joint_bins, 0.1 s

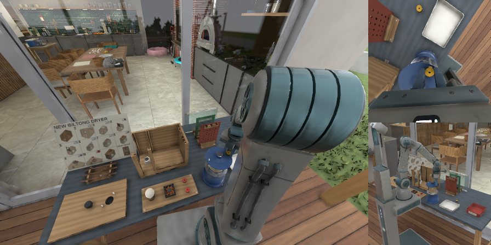R joints 4 4 -26 132 3 45 -162, 352 -160 219, 0 0 -100, -76 -65 0, 22. Torso joints 498. Base. Camera 7 135 758, 75 -14 -65, -18 -98 0

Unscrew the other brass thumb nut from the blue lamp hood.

128 128 128 128 128 128 126 86 128 128 128 128
